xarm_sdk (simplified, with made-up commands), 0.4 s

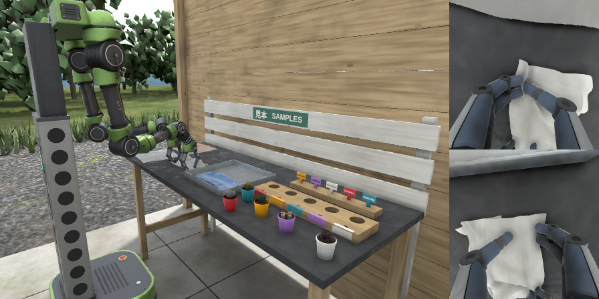R 520 -83 818, 0 0 -100, -100 0 0, 36, tips 0 -27 145, 12 26 147, -12 26 147. L 508 85 814, 0 0 -100, 100 0 0, 0, tips 0 7 142, 12 -9 144, -12 -8 144. Base. Camera -247 -1469 1320, 57 78 -25, 81 -59 -1
right.set_servo_cartesian([519.7, -83.0, 818.4, -179.9, 0.0, -89.8])
right.set_gripper_position(244)
right.move_thumb(0.0, -27.1, 145.5)
right.move_index(11.5, 25.8, 146.9)
right.move_middle(-11.5, 26.5, 147.2)
left.set_servo_cartesian([508.0, 85.0, 814.4, -180.0, 0.0, 89.9])
left.set_gripper_position(0)
left.move_thumb(0.0, 6.9, 141.7)
left.move_index(11.5, -9.0, 143.8)
left.move_middle(-11.5, -7.8, 143.7)
base.move(0.0, 0.0, 0.0)

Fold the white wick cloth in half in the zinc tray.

right.set_servo_cartesian([519.7, -82.7, 813.1, -179.9, 0.0, -89.8])
right.set_gripper_position(245)
right.move_thumb(0.0, -26.7, 145.4)
right.move_index(11.5, 25.4, 146.9)
right.move_middle(-11.5, 26.0, 147.1)
left.set_servo_cartesian([508.0, 85.3, 811.6, -180.0, 0.1, 89.9])
left.move_thumb(0.0, -14.1, 128.7)
left.move_index(11.5, 9.2, 135.4)
left.move_middle(-11.5, 8.8, 135.2)
base.move(0.0, -0.2, 0.0)
